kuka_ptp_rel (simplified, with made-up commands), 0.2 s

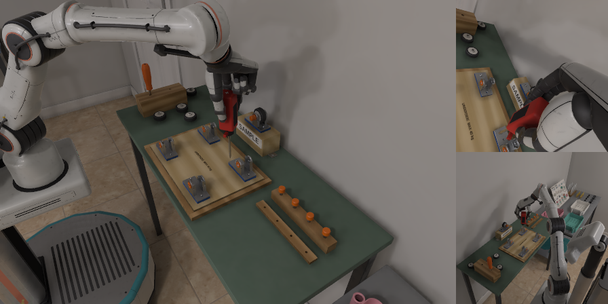R joints 48 30 59 5 105 -121, 576 -371 223, 4 -3 -100, 79 61 2, 36, tips 26 36 177, 33 94 178, 9 93 177, -15 61 80, -31 59 72. Torso joints 356. Base. Camera 202 -1008 665, 39 68 -62, 85 -52 -3

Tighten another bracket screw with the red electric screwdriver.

PTP_REL {A1 2.43, A2 -7.71, A3 9.58, A4 2.39, A5 -5.86, A6 5.34}
GRIP(20.3)
SET_thumb({thumb_x -1.5, thumb_y -0.1, thumb_z 0.0})
SET_index({index_x 0.5, index_y 1.2, index_z 0.5})
